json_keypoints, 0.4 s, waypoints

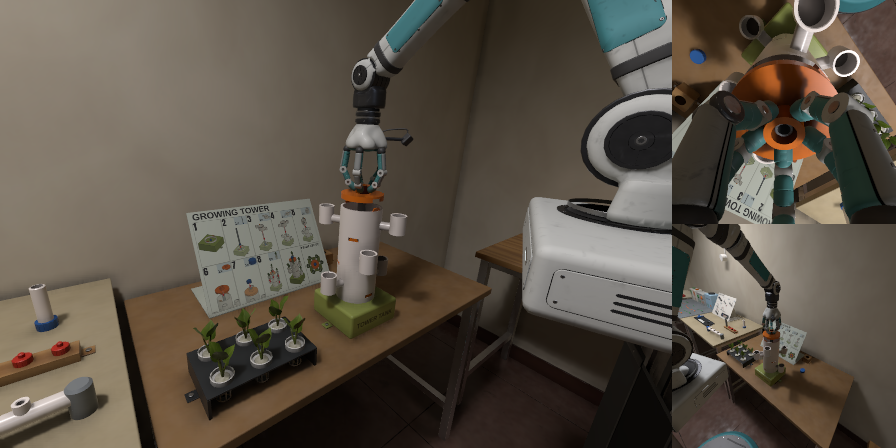R 526 -137 1120, 0 -2 -100, 47 88 -2, 29, tips 0 -22 146, 21 -7 147, 14 19 146, -14 18 147, -22 -8 146. Base. Camera 199 564 1254, 47 -83 -30, -86 -51 5
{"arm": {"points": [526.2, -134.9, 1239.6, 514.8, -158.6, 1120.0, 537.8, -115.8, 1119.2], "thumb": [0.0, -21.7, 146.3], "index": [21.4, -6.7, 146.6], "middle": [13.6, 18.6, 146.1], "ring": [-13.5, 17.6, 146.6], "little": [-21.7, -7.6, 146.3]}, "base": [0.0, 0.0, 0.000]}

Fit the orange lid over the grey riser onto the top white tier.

{"arm": {"points": [526.2, -134.5, 1228.7, 518.3, -151.6, 1109.0, 534.3, -122.0, 1108.5], "thumb": [0.0, -11.7, 141.2], "index": [5.4, -4.7, 137.6], "middle": [2.9, 7.6, 138.3], "ring": [-4.0, 4.8, 138.6], "little": [-7.7, -0.7, 138.3]}}
